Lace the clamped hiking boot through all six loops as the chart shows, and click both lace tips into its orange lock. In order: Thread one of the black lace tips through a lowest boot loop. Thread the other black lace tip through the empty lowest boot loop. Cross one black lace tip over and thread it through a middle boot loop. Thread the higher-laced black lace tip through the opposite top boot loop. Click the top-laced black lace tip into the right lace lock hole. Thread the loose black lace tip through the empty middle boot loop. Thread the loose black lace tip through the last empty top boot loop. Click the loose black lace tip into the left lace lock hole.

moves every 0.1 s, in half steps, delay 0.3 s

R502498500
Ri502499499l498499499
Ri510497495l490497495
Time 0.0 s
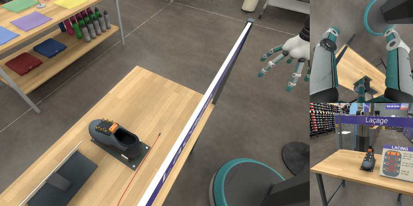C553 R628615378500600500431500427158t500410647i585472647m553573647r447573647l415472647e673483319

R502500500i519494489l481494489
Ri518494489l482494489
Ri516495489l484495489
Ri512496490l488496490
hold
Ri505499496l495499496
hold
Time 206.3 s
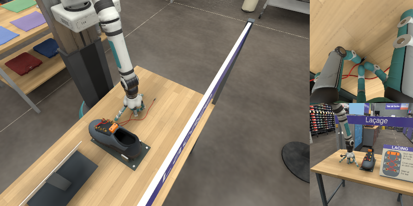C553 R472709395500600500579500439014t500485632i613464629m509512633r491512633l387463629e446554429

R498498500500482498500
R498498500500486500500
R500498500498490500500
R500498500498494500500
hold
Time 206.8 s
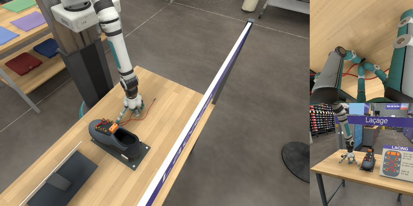C553 R472709394500600500588500452014t500485632i613464629m509512633r491512633l387463629e446554429

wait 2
Rt500503500m498497500r503497499
Rt500505500m497496500r504495499
Rt500505500
Rt500505500m497496500r503496500
Rt500505500m496496500r503496500
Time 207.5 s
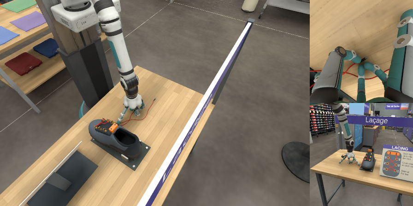C553 R472709394500600500590500457013t500485633i613464629m509512633r491512633l387463629e446554429

Rt500505500m496496500r504495501
Rt500501499m498498498r502499498
Rt500504497i497501502m496495495r504497496l503501503
Rt500505497i495501505r504496496l506502505
Rt500505497i494502505r504496497
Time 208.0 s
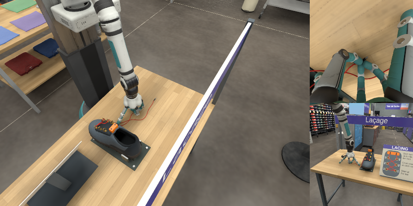C553 R472709394500600500590500457003t500492634i613464629m507508635r494506635l387463629e446554429

Ri494502505l505502505
Ri494502505l506502505
Rt500504497i494502505m496496497r504497497l506502505
R498494500i496501503l503501503
R496486499i499500501l501500501
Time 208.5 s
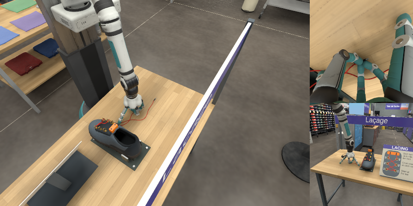C553 R472709394500600500590500457002t500492634i607465634m507508635r494506634l393465634e446554429

R495470495i501500499l499500499
R491450493
R490430488i503499498m496496496
R488414486
R486400484
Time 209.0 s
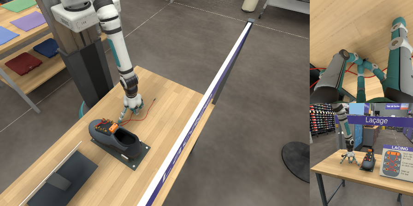C553 R471706394500600499590500457002t500492634i603466637m507508635r494506634l396466637e445551429

R486392484502500500500
R483392481504510499500t500505496i502499498m495495496
R477396480505528497500i501500499l497499498
R473418482507548495500l498499498
R470450483509564491500i501500499
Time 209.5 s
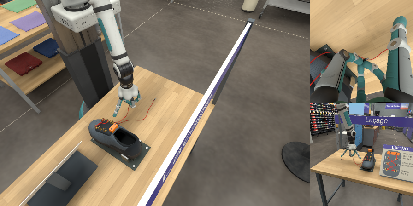C553 R469685390501600499590499457002t500492634i604466637m507508635r494506634l398467638e438533435

R470472485512572490500
R470480487514574490500l503501502
R472482487514574490500l504501503
R471484489516574490500
R471484489516574490500
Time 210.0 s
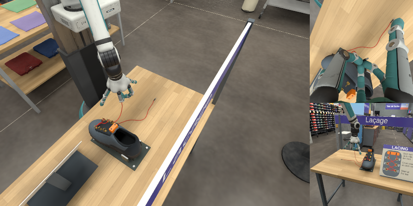C553 R462664385508600505561499421001t500492634i601468639m507507635r494506634l396466637e427521438

R471484489516574490500
R471482489518572491500
R471482489520572489500
R472484487520572489500
R474488486520572489500
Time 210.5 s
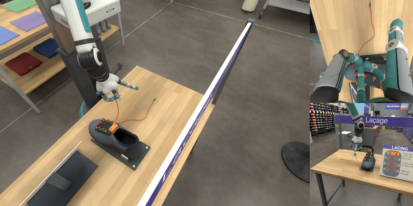C553 R455660382522597508495510401001t500492634i600468640m507507635r494506634l400467640e419519436

R478494482522572487500
R481498479524570488500
R484502473526570488500
R487504470526570486500
R489506470527570484500
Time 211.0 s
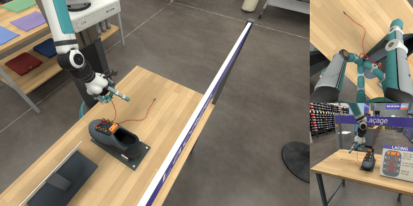C553 R449656377538592506436531429001t500492634i600468640m507507635r494506634l400467640e411518435

R488506472529568484500
R488506472529566484500
R489506470529566482500
R489506470531566481500
R489506470534566479500
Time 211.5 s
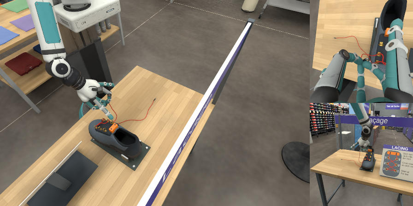C553 R446658370551586501415550485001t500492634i600468640m507507635r494506634l400467640e405523430

R491504468534566479500
R495504469534564477500
R501502468534562475500
R505502468537560473500
R507500467537560473500
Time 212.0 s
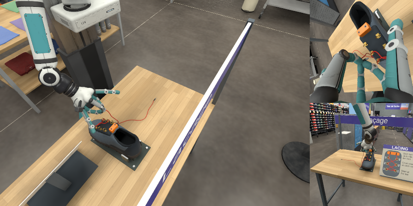C553 R443660361563577491436558551001t500492634i600468640m507507635r494506634l400467640e400528425

R509498467537560471500
R509498469535556471500
R509498471533550471500
R508500475526540476500
R507504481521532481500
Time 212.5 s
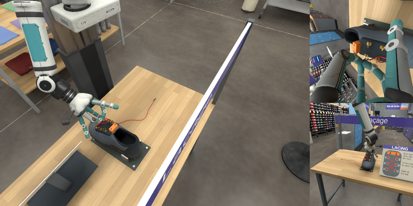C553 R445660350571566475498537593001t500492634i600468640m507507635r494506634l400467640e398534421

R510512487512520488500
R514518490505510495500
R513520494502504498500
R509516495
R504510499
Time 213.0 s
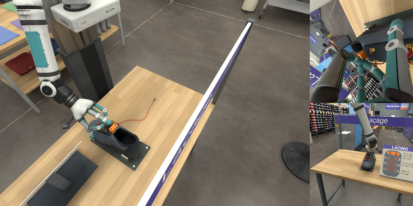C553 R447662343573558465535512593001t500492634i600468640m507507635r494506634l400467640e399538419

hold
R500498502
hold
hold
hold
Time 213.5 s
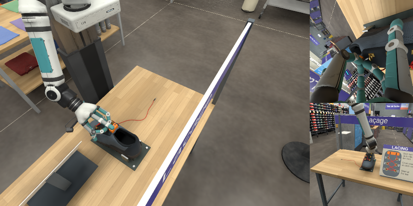C553 R450666341573558464537510592001t500492634i600468640m507507635r494506634l400467640e401542417

hold
hold
R501496504
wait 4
R498498502500502498500
R497498504503504494500
R497500504503506492500
R498500502504508490500
R495500503504506490500
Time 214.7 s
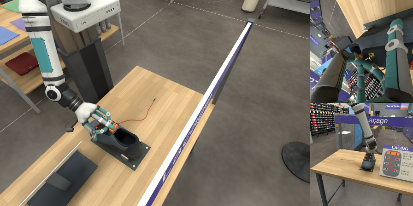C553 R450665341573558464538510592001t500492634i600468640m507507635r494506634l400467640e401542417

R495502503503504494500
R495504503502502498500
R495504503504502503500
R495502503505504507500
R499500504506504511500
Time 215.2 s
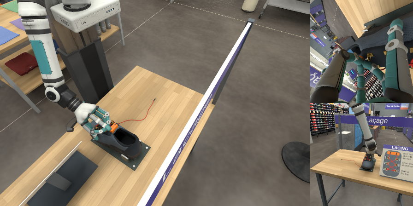C553 R449666341575554462543504590001t500492634i600468640m507507635r494506634l400467640e400544416

R501502504510506516500
R499504504513508520500
R500502502515508523500
R499502504515506523500t500504497m496496496
R495500503515506523500l499500499
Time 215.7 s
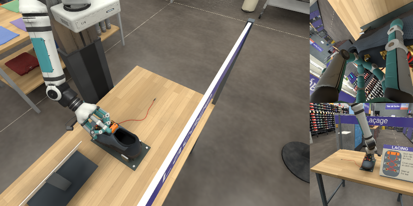C553 R448668342569562463546502589001t500492634i600468640m507507635r494506634l400467640e401542417

R495500505512504524500i505498496
R495500505511504520500
R495498505510502516500i505498496
R493498503506502511500
R493498503503502507500t500505496
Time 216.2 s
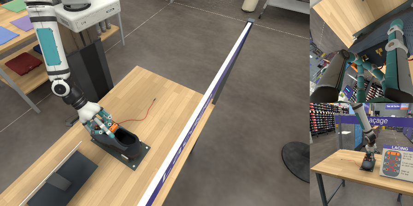C553 R447669342552579468551501586001t500492634i600468640m505508635r494506634l400467639e406536421

Rl501500501
Rm498494496l502501501
Ri502499498
hold
Rl501500501
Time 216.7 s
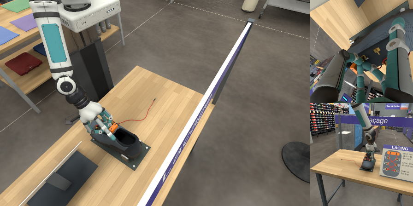C553 R447669342545585471553501585002t500492634i602467638m504509635r493505634l399467639e409535422

hold
Rt500503497i503499498m499496497r503498497
R497498504t500501499i501500499m500499499r501500499l501500500
Rt500499500m500501500r500501500l500500499
R500496502m501501500r500501500
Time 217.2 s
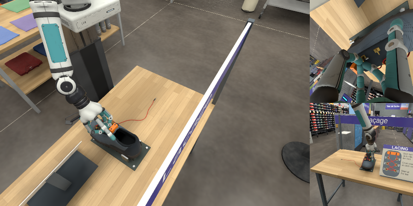C553 R447669342545585471553501585002t500492634i600467640m504509635r493505634l401468640e409535422

R500496500t500498500r500501500l499500499
Rt500498500m501501499r500502499
Rt500496500i503499498m502502499r499504499l495499497
Rt500494499i506498495m504503498r498506499l492498495
Ri509497493m503502498r499505499l491497494
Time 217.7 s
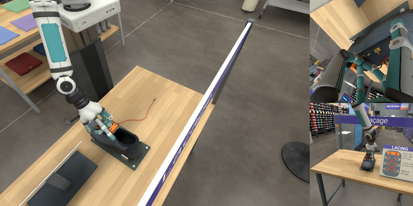C553 R447669342545585471553501585004t500491634i601467639m505510635r492506635l402468640e409535422

Rt500497499i508497493l492497494
Ri506498495m502499499l493497494
Ri503499497m501499500r501501500l495498495
Ri504499497m500499500l496499497
Ri503499497
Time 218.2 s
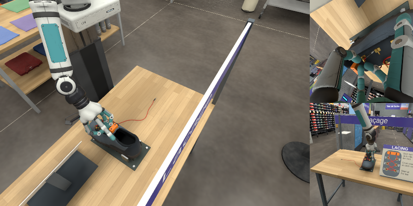C553 R447669342545585471553501585014t500485633i610464632m508513633r490511633l393465634e409535422

hold
Ri501500499
hold
hold
hold
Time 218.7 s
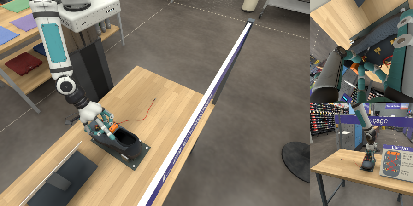C553 R447669342545585471552501585015t500485633i613463629m509512633r491512633l387463629e409535422

hold
Rm500499500
hold
hold
hold
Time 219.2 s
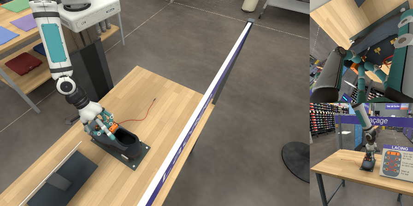C553 R447669342545585471552501585015t500485633i613463629m509512633r491512633l387464629e409535422

R500498502
hold
hold
R495490503
R493484507500498500500
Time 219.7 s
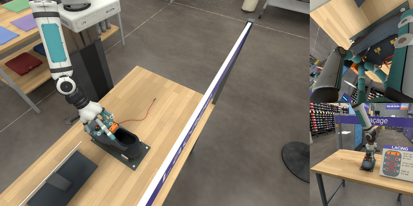C553 R447669342545585471552501585014t500485633i613463629m509512633r491512633l387464629e409535422

R489482508497490504500
R487484508495482507500
R487490504494472511500
R490498502492462515500
R490502502489456517500
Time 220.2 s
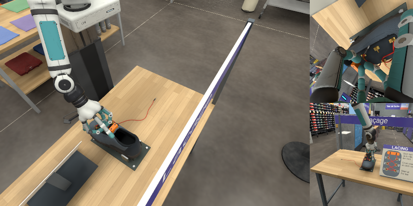C553 R446667343545585472550502587014t500485633i613463629m509512633r491512633l387464629e408533423

R487502504489452519500
R489502504489454519500
R490502502489458517500
R493502503492464513500
R496504501495472509500
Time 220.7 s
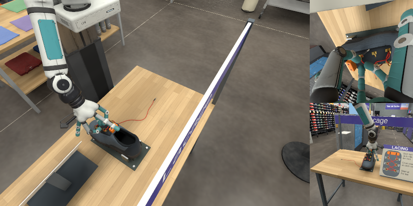C553 R443666344541589480515515598014t500485633i613463629m509512633r491513633l387464629e407533422

R500508498497484506500
R504514499497494504500
R508516499
R509512497
R507508497
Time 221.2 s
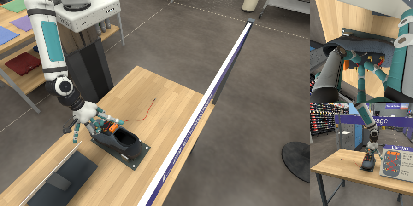C553 R441668343536592486484521596014t500485633i613463629m509512633r491513633l387464629e408536421

R504508501
R502504500
Rm500501500
hold
hold
